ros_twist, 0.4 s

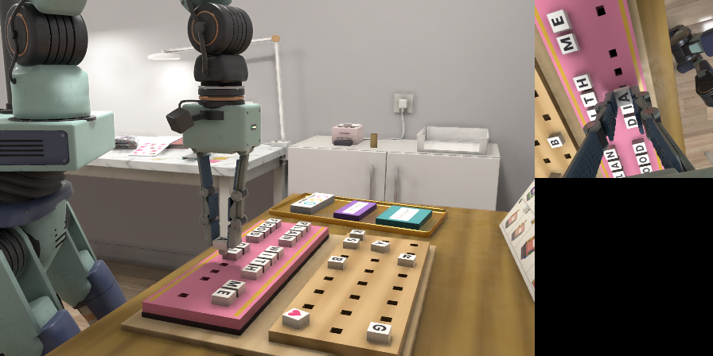R 349 -250 79, 0 0 -100, -92 40 0, 22. Base. Camera 385 -993 307, 4 98 -20, 100 -4 0

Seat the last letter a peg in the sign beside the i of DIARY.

twist: {linear: {x: 0.000, y: 0.000, z: -0.013}, angular: {x: 0.00, y: 0.00, z: 0.00}}
gripper: {position: 0.014}
cmd_vel: {linear: {x: 0.000, y: 0.000}, angular: {z: 0.000}}
